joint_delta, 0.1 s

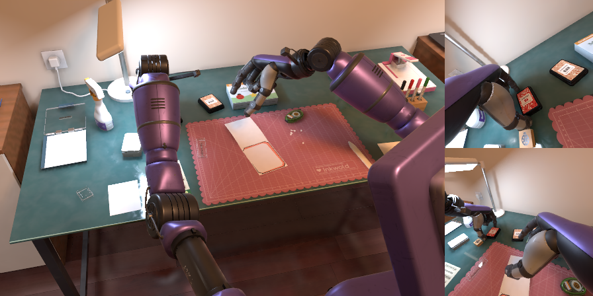R joints 98 1 -51 58 59 -65 51, 1039 174 131, -8 61 -79, 99 14 0, 73, tips 27 14 218, 27 149 220, 11 76 130, -17 70 116, -37 68 104. L joints 92 16 -20 48 21 -82 13, 1156 454 25, 1 -4 -100, -99 -16 0, 69, tips 26 -16 218, 26 -147 219, 10 -76 130, -17 -71 116, -38 -68 104. Torso joints 154. Camera -71 474 967, 72 -15 -68, -21 -98 -1

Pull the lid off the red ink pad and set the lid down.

R500500500500500500500499t500500500i500500500m500500500r500500500l500500500 L501499500497500500500493t500495500i500505500m499500500r500500500l501500499
